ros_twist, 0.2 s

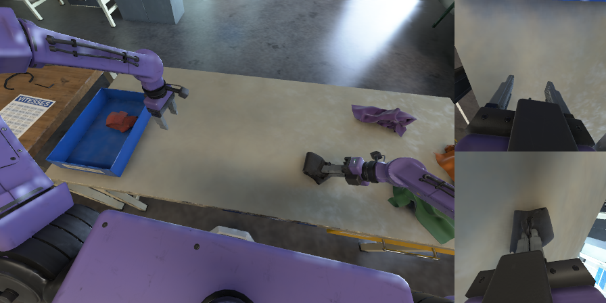R 450 -305 856, 24 59 -77, 29 71 64, 7. L 489 311 967, 0 -1 -100, 99 -12 0, 66. Base. Head 12 60. Camera 115 14 1466, 49 10 -87, 20 -98 0

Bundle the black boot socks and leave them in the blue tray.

right_twist: {linear: {x: -0.031, y: -0.085, z: 0.057}, angular: {x: -0.10, y: 0.03, z: 0.00}}
right_gripper: {position: 0.030}
left_twist: {linear: {x: 0.000, y: -0.100, z: -0.010}, angular: {x: 0.00, y: 0.00, z: 0.04}}
left_gripper: {position: 0.066}
cmd_vel: {linear: {x: 0.000, y: 0.000}, angular: {z: 0.00}}
head: {pan: 0.00, tilt: 0.00}
